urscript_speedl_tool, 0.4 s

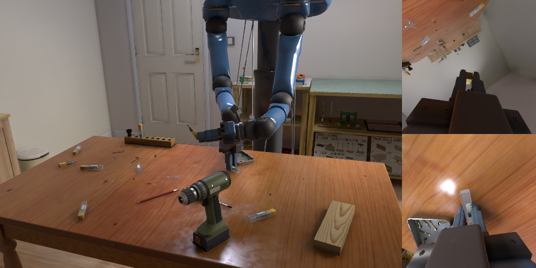R 108 600 1310, 0 100 0, -80 0 -61, 16. L -12 402 1139, -99 13 4, -12 -67 -73, 16. Base. Camera 1367, -1 32 95, 100 3 0

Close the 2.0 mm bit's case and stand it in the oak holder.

speedl(in_tool([-0.016, 0.012, -0.096, 0.02, 0.07, 0.09]), a=5) # right
rq_move(255) # right
speedl(in_tool([0.000, 0.000, 0.000, 0.00, 0.00, 0.00]), a=5) # left
rq_move(255) # left
set_base([0.000, 0.000, 0.000])
